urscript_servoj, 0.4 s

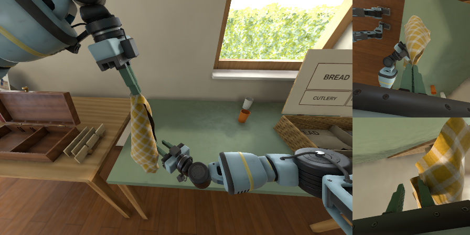R joints 96 23 -107 107 147 42 -72, 516 89 115, 65 75 -13, -75 66 0, 30. L joints 133 33 -73 88 113 -104 -26, 491 134 395, -1 -24 -97, 100 0 -1, 1. Torso joints 422. Base. Head 3 39. Camera 191 4 541, 78 4 -63, 5 -100 0
servoj([1.6761, 0.4029, -1.8698, 1.8717, 2.5600, 0.7341, -1.2637]) # right
rq_move(185) # right
servoj([2.3146, 0.5755, -1.2706, 1.5443, 1.9701, -1.8175, -0.4486]) # left
rq_move(252) # left
set_torso([0.422])
set_base([0.000, 0.000, 0.0000])
set_head([0.0503, 0.6798])

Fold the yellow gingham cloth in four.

servoj([1.6718, 0.3386, -1.8578, 1.7910, 2.5723, 0.7150, -1.2567]) # right
rq_move(255) # left
